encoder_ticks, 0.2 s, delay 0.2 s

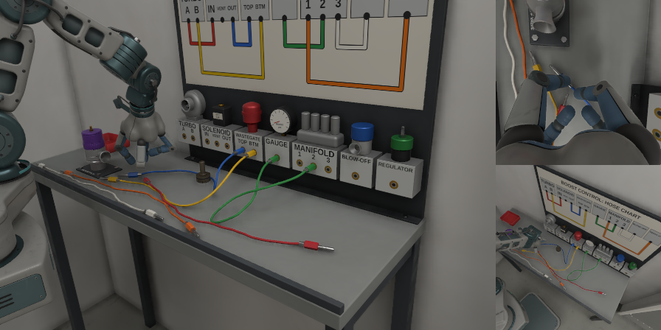R joints -58 63 16 120 -29 38 47, 495 249 49, 7 38 -92, 85 -51 -14, 34, tips 0 -32 158, 2 0 152, 0 20 124, -21 0 124. Torso joints 561. Base. Camera 60 -771 431, 57 74 -36, 78 -63 -5
1388,2764,2232,3412,1716,2475,2582,34,0,-32,158,2,0,152,0,20,124,-21,0,124,561,0,0,2048

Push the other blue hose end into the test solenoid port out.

1468,2689,2328,3309,1601,2584,2527,34,0,-32,158,1,0,152,0,21,125,-20,0,124,561,0,0,2048
